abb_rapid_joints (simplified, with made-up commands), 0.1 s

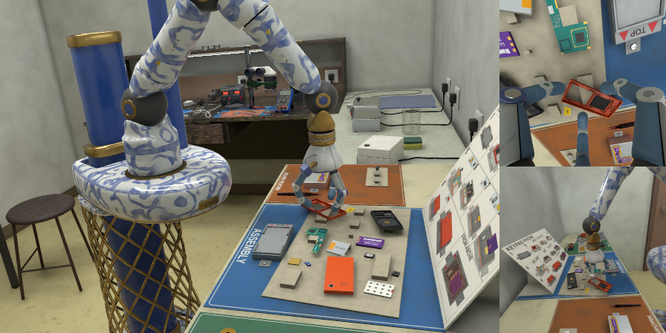R joints -16 38 20 111 -21 35 -116, 430 226 46, 0 0 -100, -97 25 0, 58, tips 0 -37 139, 32 18 139, -32 18 138. Torso joints 541. Base. Camera 1035 -498 474, -73 61 -32, 66 74 -10
MoveAbsJ [-15.6,37.8,19.8,111.0,-21.4,34.9,-116.1], v10, fine, tool0;
g_MoveTo 58.3;
Set_thumb [0.0,-37.3,138.8];
Set_index [32.3,18.3,138.7];
Set_middle [-32.1,18.4,138.4];
Set_torso [540.9];
Set_base [0.0,0.0,0.0];

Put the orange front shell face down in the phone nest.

MoveAbsJ [-16.7,39.4,20.7,109.4,-22.6,35.0,-117.7], v150, fine, tool0;
Set_thumb [0.0,-37.0,138.3];
Set_index [32.2,18.2,138.8];
Set_middle [-32.1,18.2,138.5];
Set_base [-0.1,0.1,0.0];
